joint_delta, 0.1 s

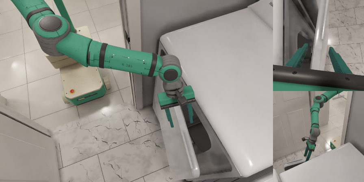R joints -10 84 -100 52 68 -62 85, 810 461 865, 45 11 -89, -20 -96 -21, 70. Camera 970 229 1588, -45 13 -88, 35 93 -4

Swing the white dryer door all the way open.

R466472510416499530457500
